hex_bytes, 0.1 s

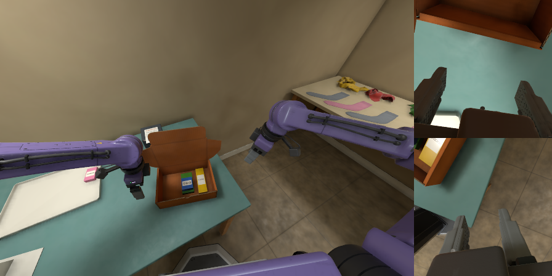R 170 436 319, -25 97 3, 54 11 83, 40. L -260 517 242, -14 99 -3, 24 1 -97, 89. Base. Camera 638, 0 72 69, 100 0 0

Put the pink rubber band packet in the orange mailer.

80080080080080080093F69D7898368028157D3037800800800
